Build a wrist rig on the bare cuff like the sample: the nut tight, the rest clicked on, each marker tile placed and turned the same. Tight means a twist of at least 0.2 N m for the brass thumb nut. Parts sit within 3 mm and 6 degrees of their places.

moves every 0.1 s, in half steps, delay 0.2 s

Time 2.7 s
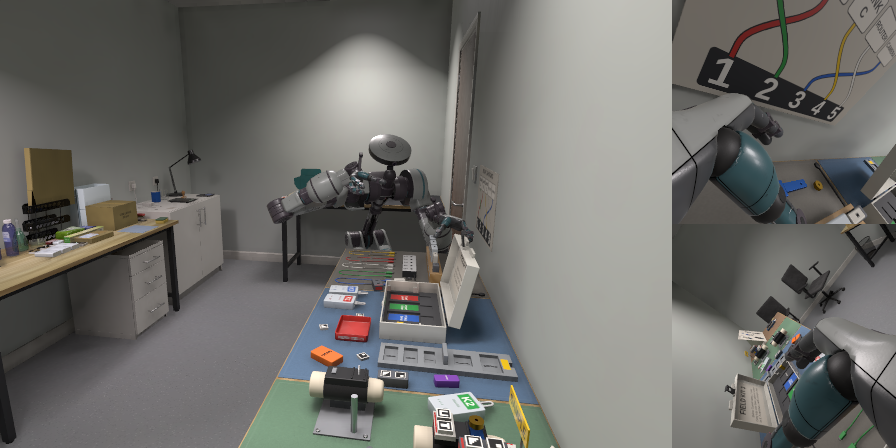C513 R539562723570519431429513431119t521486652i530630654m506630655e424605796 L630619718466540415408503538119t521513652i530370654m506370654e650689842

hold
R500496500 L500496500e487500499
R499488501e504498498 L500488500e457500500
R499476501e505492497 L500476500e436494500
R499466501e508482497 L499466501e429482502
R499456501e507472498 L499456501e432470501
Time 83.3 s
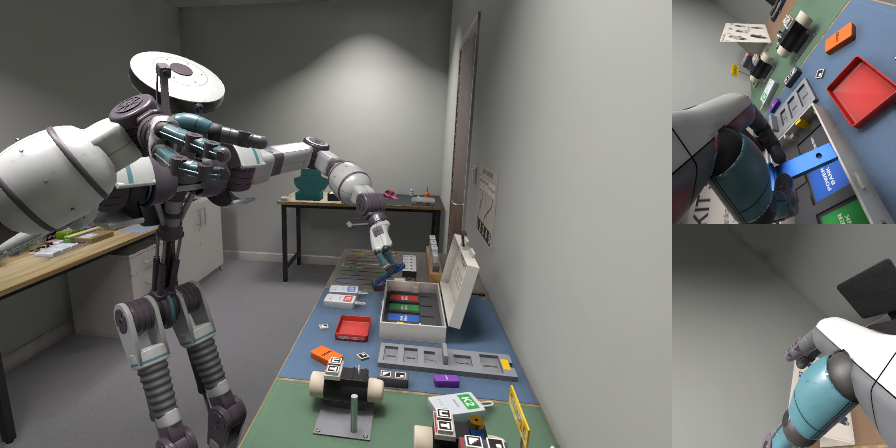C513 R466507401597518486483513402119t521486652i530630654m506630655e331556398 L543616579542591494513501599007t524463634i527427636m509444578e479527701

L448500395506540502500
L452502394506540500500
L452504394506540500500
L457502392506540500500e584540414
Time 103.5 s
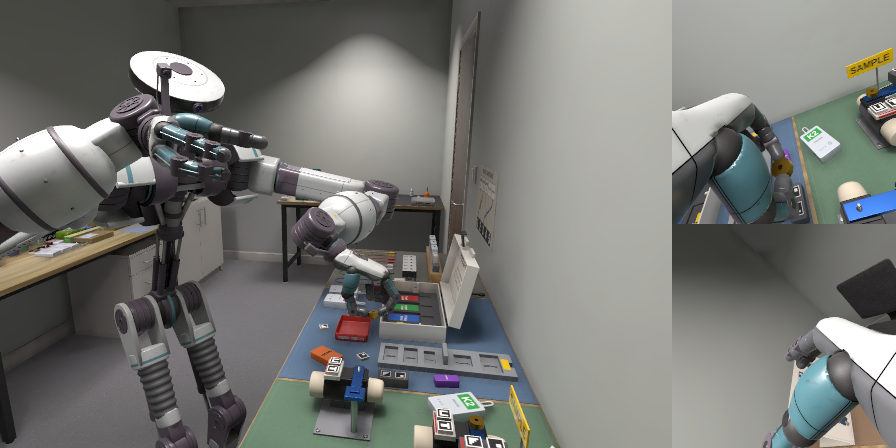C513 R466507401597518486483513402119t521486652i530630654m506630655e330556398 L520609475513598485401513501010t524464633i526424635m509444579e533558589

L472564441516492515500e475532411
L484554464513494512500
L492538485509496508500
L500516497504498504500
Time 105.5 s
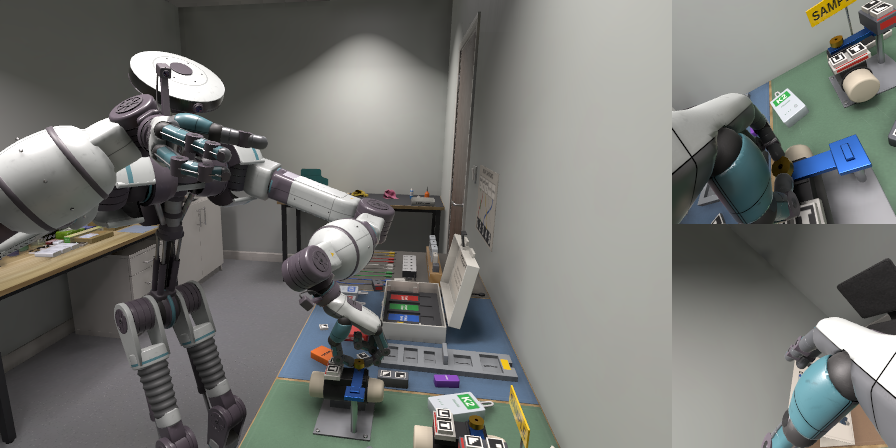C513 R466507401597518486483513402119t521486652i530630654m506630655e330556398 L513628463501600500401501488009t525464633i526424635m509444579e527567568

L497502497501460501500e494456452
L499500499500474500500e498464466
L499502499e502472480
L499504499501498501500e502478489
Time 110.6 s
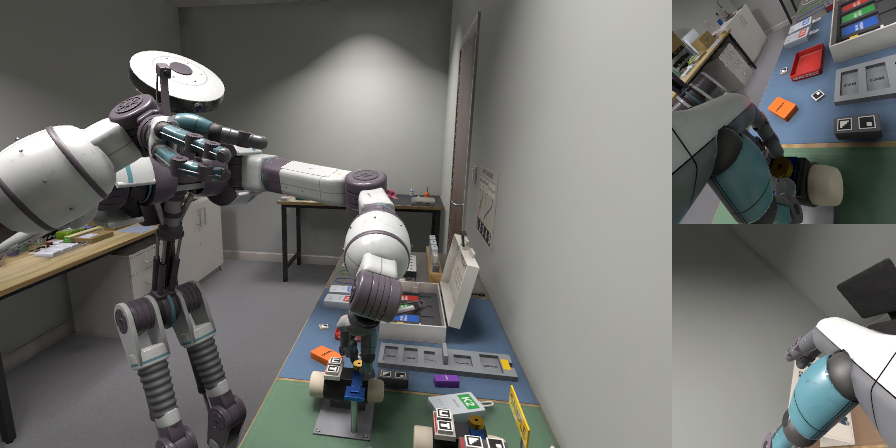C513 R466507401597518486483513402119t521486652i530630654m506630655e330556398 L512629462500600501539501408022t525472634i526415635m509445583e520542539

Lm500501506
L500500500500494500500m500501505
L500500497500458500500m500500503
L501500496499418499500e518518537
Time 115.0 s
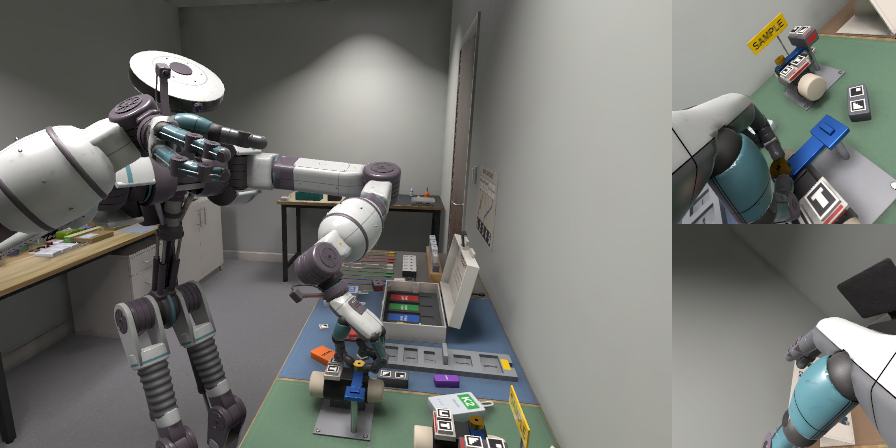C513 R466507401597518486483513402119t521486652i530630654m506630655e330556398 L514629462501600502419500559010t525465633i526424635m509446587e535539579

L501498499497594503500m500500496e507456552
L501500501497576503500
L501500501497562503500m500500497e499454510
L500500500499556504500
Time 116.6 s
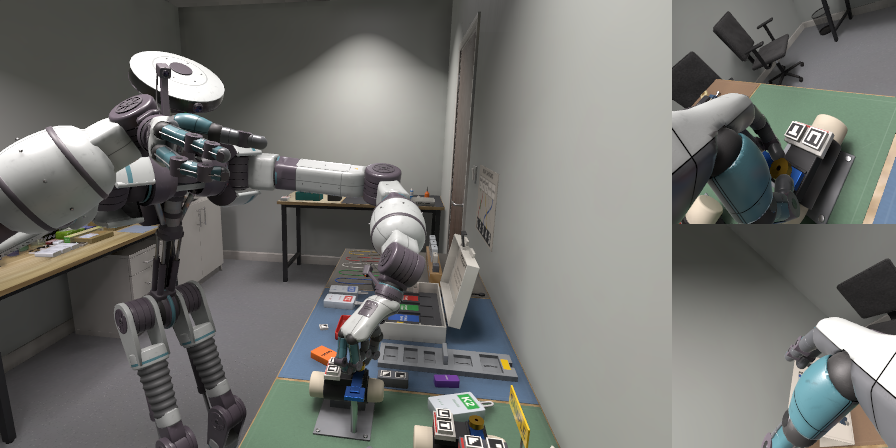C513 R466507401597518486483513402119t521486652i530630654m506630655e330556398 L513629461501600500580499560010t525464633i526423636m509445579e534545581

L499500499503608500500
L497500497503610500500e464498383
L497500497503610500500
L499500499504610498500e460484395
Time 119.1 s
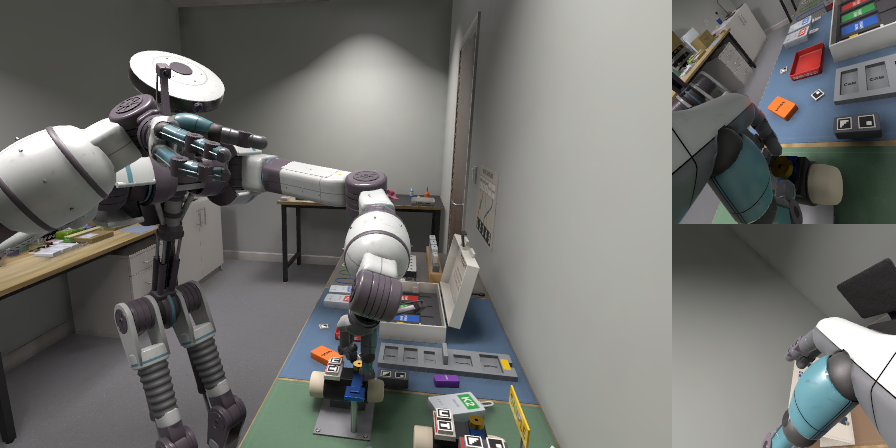C513 R466507401597518486483513402119t521486652i530630654m506630655e330556398 L512629462501600500539500408020t524470633i525414635m509446590e520543539

L501500499500416500500m500500501
L504500498500394500500e529520558
L504502498499390501500
L504500498499390501500e538514593
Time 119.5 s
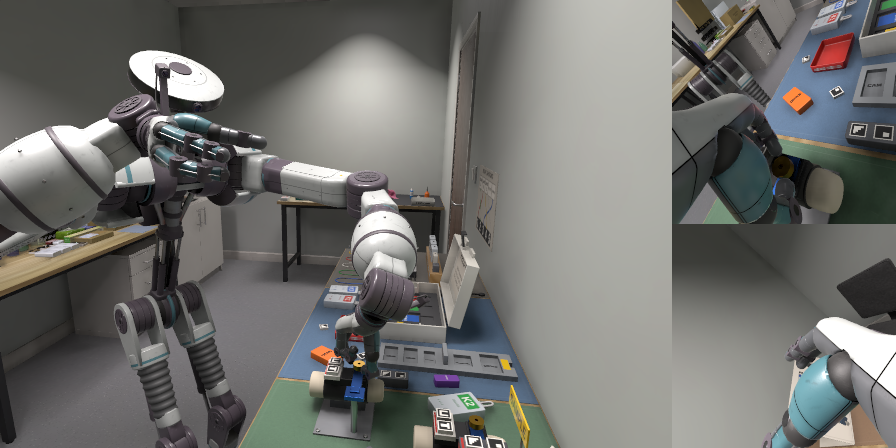C513 R466507401597518486483513402119t521486652i530630654m506630655e330556398 L512629461502600501572499430019t524469633i525414635m509446592e523546546

L504498498497390503500
L503498500496390502500e537500613
L504500501496392502500
L506498502496394502500e528482613
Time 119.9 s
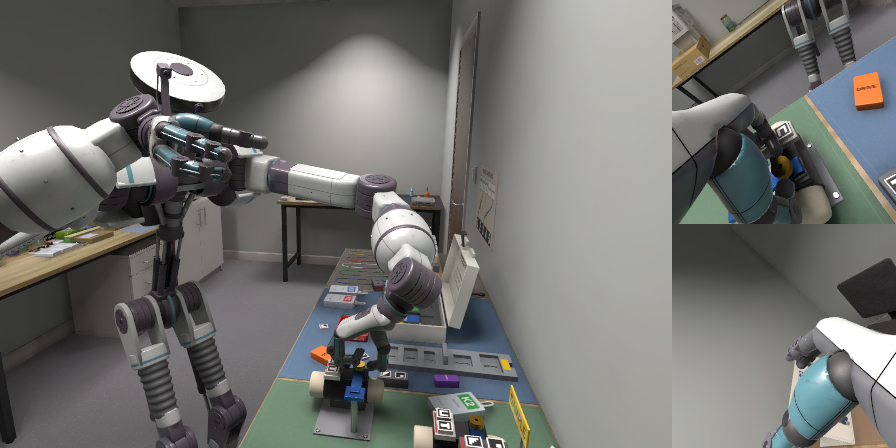C513 R466507401597518486483513402119t521486652i530630654m506630655e330556398 L513630461502600502600498501019t524470633i525415635m509446593e531548565

L503500503496398502500
L501496501494412500500e516460581
L499496501494426500500
L500498503496434502500e507444538
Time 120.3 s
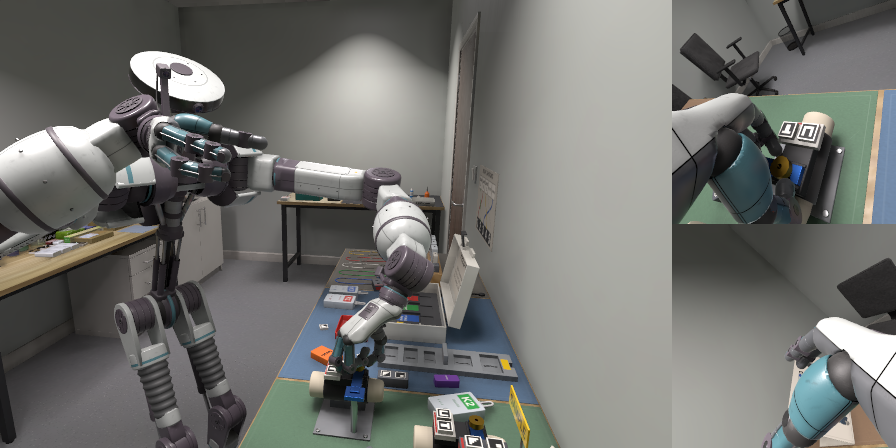C513 R466507401597518486484513402119t521486652i530630654m506630655e330556398 L514630461501600503573497568019t524470633i525414635m509446593e535542583

L500500503497442500500
L500500500497450500500e499422499
L499500501497456500500
L499498501499458499500e497452495
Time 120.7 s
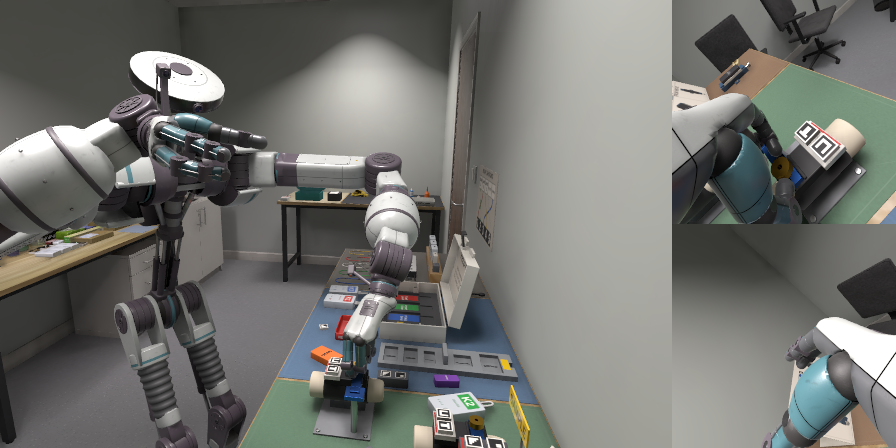C513 R466507401597518486483513402119t521486652i530630654m506630655e330556398 L514629461501600502536498593019t524470633i525414635m509446593e536529587

L497502503500458500500e502498510
L500502503500454500500e506542527
L503498503499446499500
L503498503499438499500
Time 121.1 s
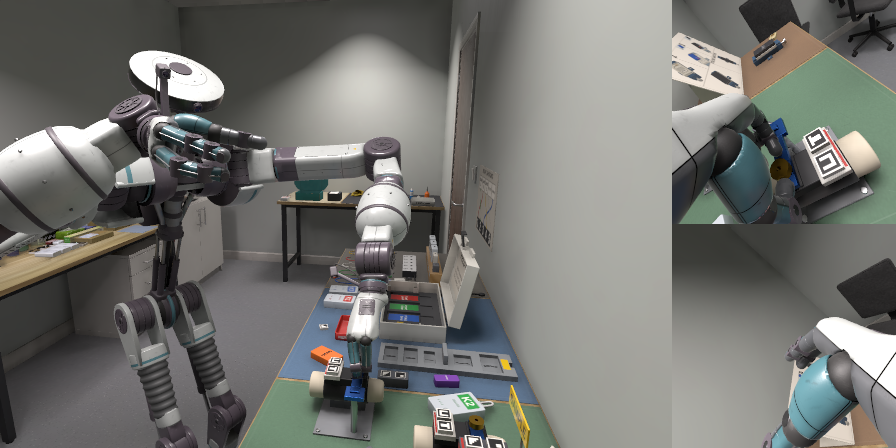C513 R466507401597518486483513402119t521486652i530630654m506630655e330556398 L514630461500600501506499600019t524470633i525414635m509446593e536526588

L501498501499432499500
L499500501500422497500e498550487
L499500501500412497500
L499500501501402499500e491538438
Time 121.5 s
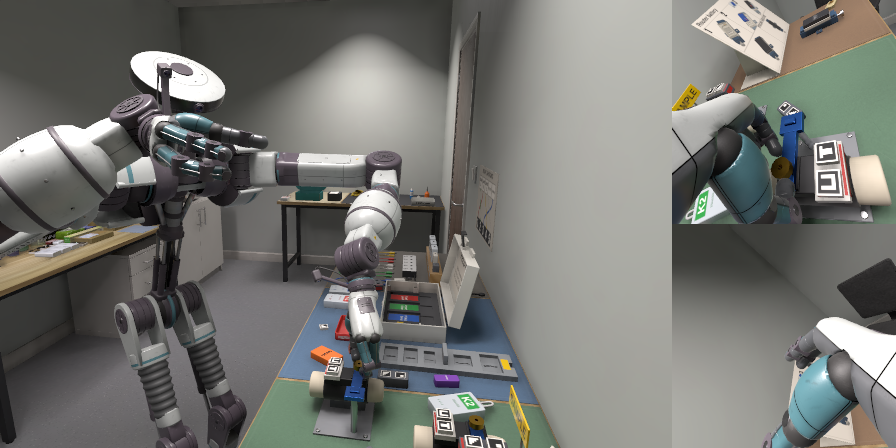C513 R466507401597518486483513402119t521486652i530630654m506630655e330556398 L514629462499600501461499592019t524470633i525414635m509446593e536537590

L497504503501396499500
L496500502503392497500e480534399
L495504503504390498500t500499500i500501500
L494500500505390497500t500496500i501504500e469542393
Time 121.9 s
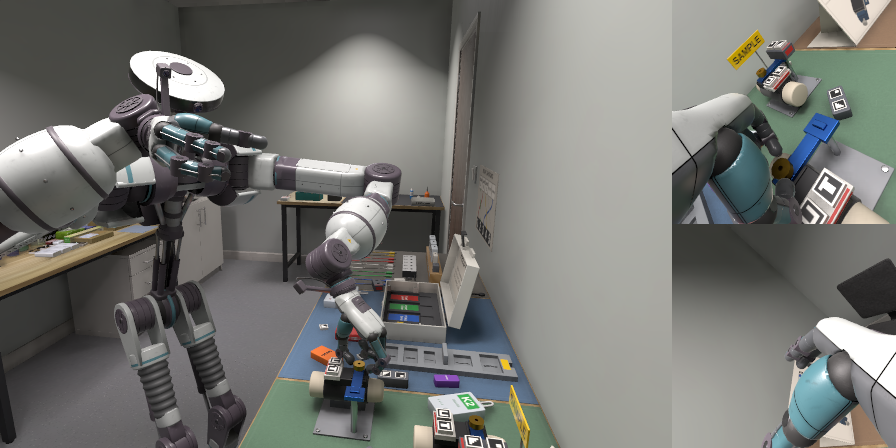C513 R466507401597518486483513402119t521486652i530630654m506630655e330556398 L514629462499600499411500545019t524470633i525414635m509446593e534545576

L493504502507394498500t500495500i501505500e467522393
L493500502505428497500i501505500e475496422
L497496500504468498500t500502500i500505500
Li500505500
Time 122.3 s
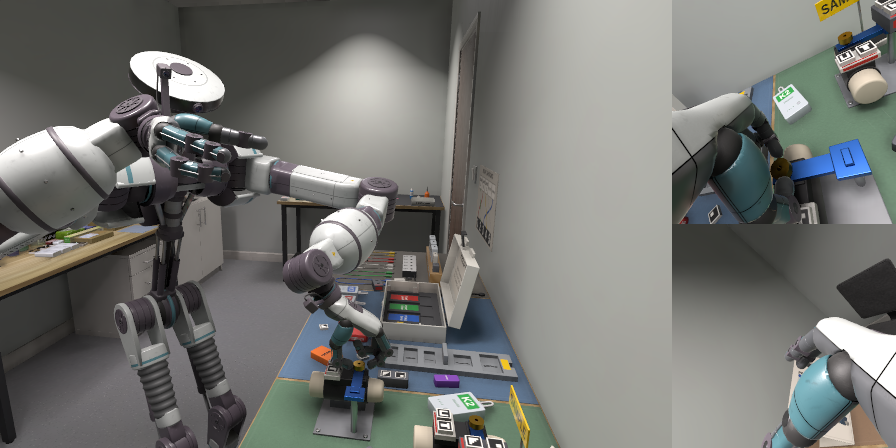C513 R466507401597519486483513402119t521486652i530630654m506630655e330556398 L513629463500600499404500472014t524466633i526419635m509446593e528550558

L500502503503502500500t500501500i500501500
L500502500503536500500t500497499i500502499m500500498e510478519
L501502499501576501500t501493498i501505497m500501496
L503498500500602500500t500492498i501507497
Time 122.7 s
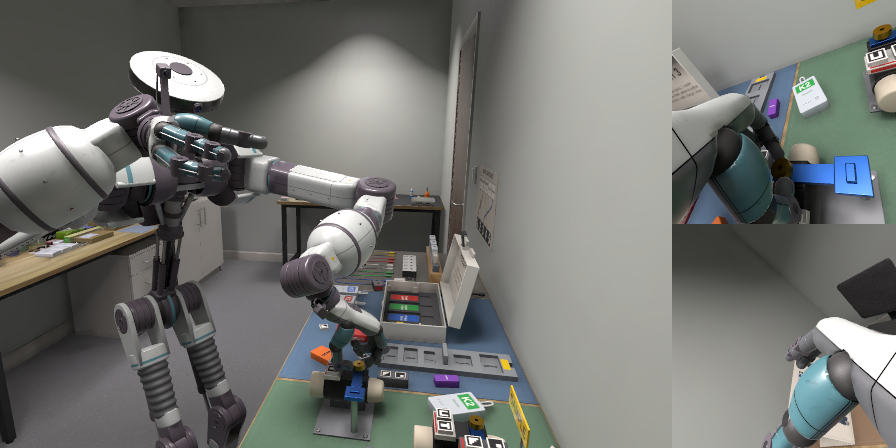C513 R466507401597518486483513402119t521486652i530630654m506630655e330556398 L514629463501600500405501468013t524468633i526422635m509446593e528549558

L503498503499608501500t500494498m500500496
L503498503499610501500t500492498i501507498m500500496
L504498501499610501500m500500496e522466602
L503498500497608503500t500492497i501508497m500500496
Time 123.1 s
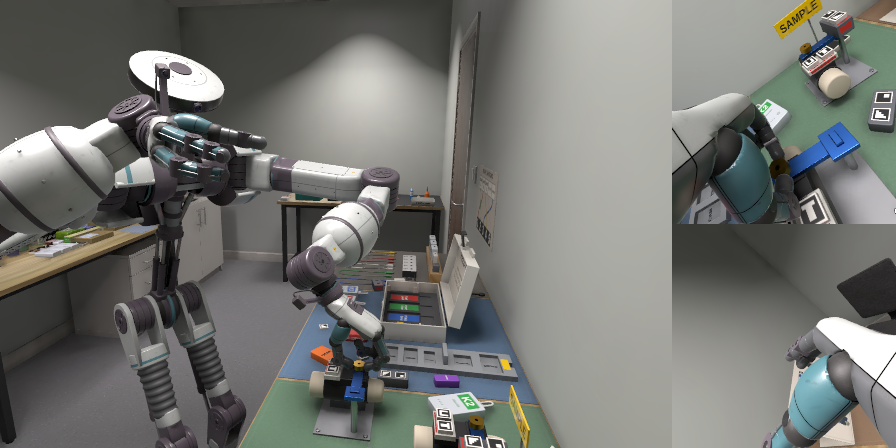C513 R466507401597518486483513402119t521486652i530630654m506630655e330556398 L514629462501600502407500537009t525464633i526424634m509446587e534542576

L501498499497602503500m500500496e510460573
L503500500496590504500m500500496
L503498500496574504500e503454524
L503500500497562503500m500499498
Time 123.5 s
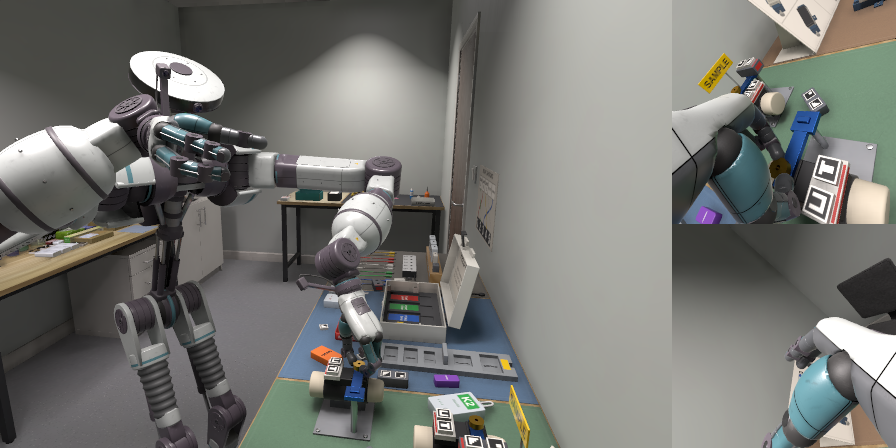C513 R466507401597518486483513402119t521486652i530630654m506630655e330556398 L514629462502600502457499590008t525464633i526424635m509446582e536534589

L501500499500558503500
L501498499500552503500
L503498497497546503500m500499499
L503498497499544501500e500522503
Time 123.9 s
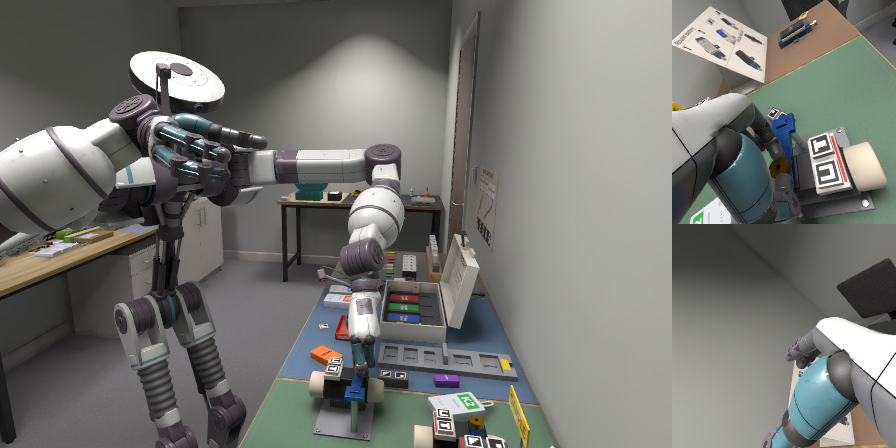C513 R466507401597518486483513402119t521486652i530630654m506630655e330556398 L514630462502600502500498600009t525464633i526424635m509445580e536524587

L503498497500544503500
L503500497500546503500
L503500497500552503500
L501498499500560503500
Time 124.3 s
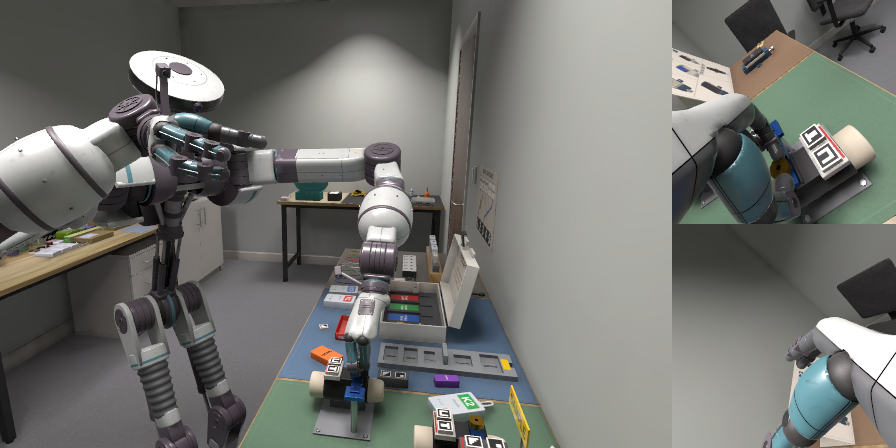C513 R466507401597518486483513402119t521486652i530630654m506630655e330556398 L514630461501600501531499595009t526464633i526424635m509445579e536531588

L500498497500566503500
L500500497501576501500e491548450
L500500497501590501500
L498500496501602501500e480528402
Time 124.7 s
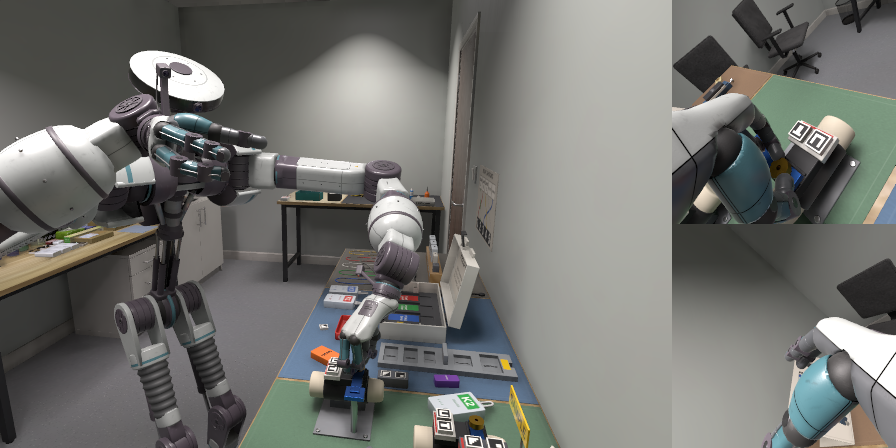C513 R466507401597518486483513402119t521486652i530630654m506630655e330556398 L513630461501600500569499573009t526464633i526424635m509445579e535544583

L497500497501606501500
L497500497503608500500e467502383
L496500499503610500500
L496498499504610498500e461488388
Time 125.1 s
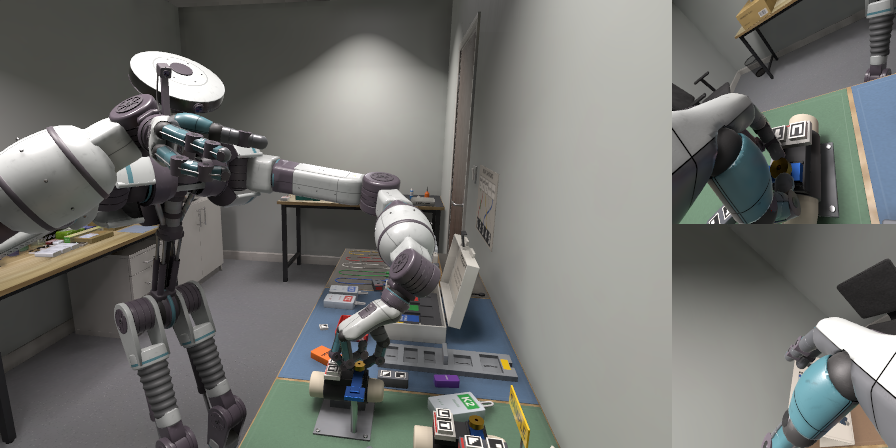C513 R466507401597518486483513402119t521486652i530630654m506630655e331556398 L513630461500600499600500510009t525464633i526424635m509445579e530549564

L496500499504610498500
L496500499504610498500e462476413
L496500502503610497500
L497498500503586497500e476472452
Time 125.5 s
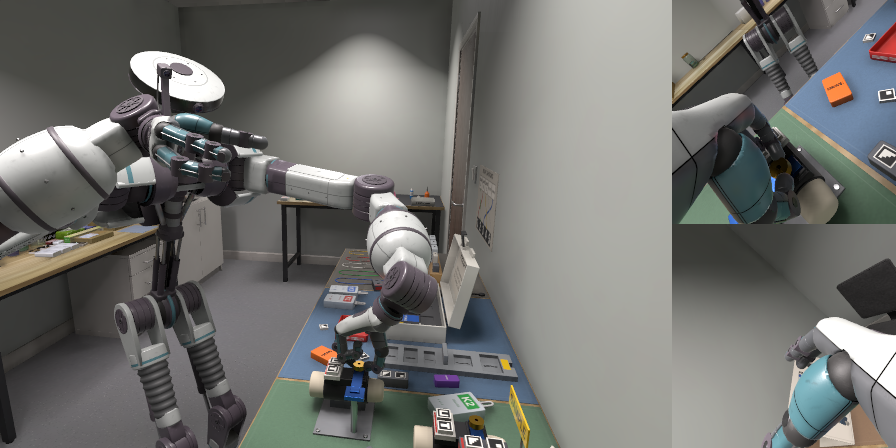C513 R466507401597518486483513402119t521486652i530630654m506630655e331556398 L513629462500600499578500437009t525464633i526424635m509445579e523546545

L496498499504546498500
hold
hold
hold
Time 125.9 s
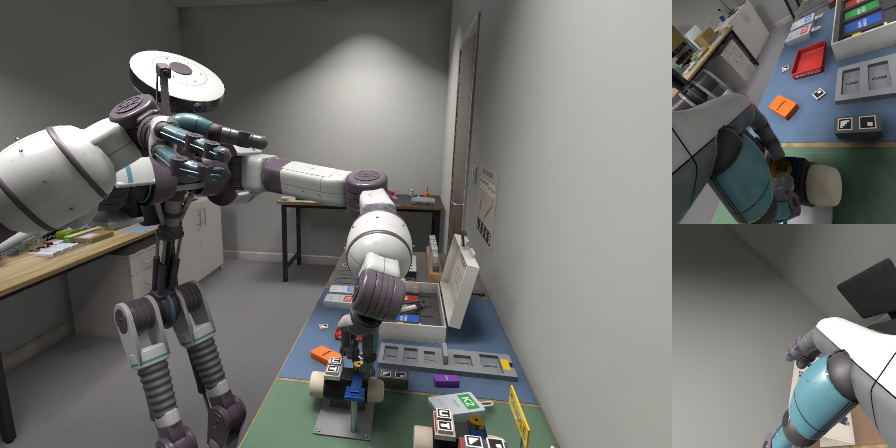C513 R466507401597518486483513402119t521486652i530630654m506630655e330556398 L512629462500600500539500408009t526464633i526424635m509445579e520543539

Lt499496499i501504499
Lt501500500i500501500
Lt500501500i500499500
hold
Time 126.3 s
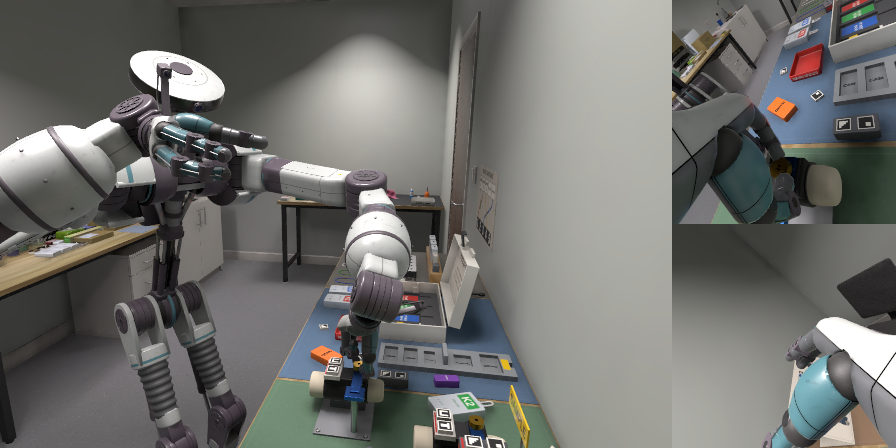C513 R466507401597518486483513402119t521486652i530630654m506630655e330556398 L512629462500600501539501408010t526464633i526423636m509445579e520543539

L499500499t499501499i500499499
Lt500502500
Lt500506501i500495500m500500501
Lt499505500i499492500m500501506
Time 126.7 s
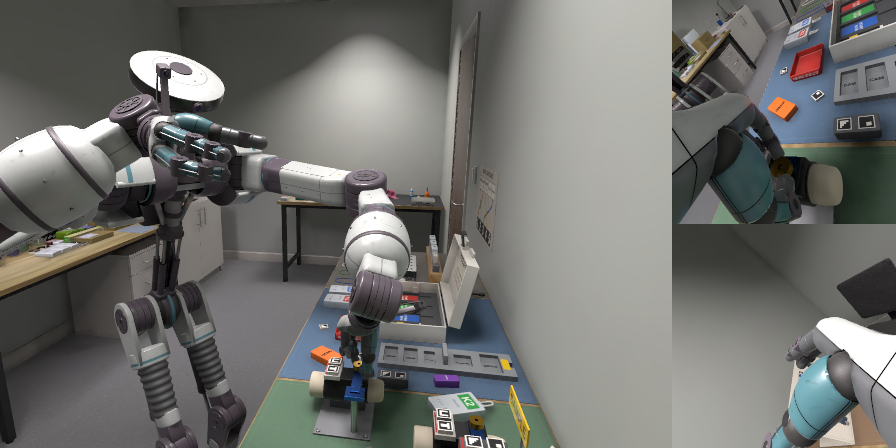C513 R466507401597518486483513402119t521486652i530630654m506630655e330556398 L512629462500600501539501408013t526466633i526421635m509445579e520543539

Lt499502500m500500507
Li499497500m500500507
Lt499499500m500500507
Li500501500m500501506
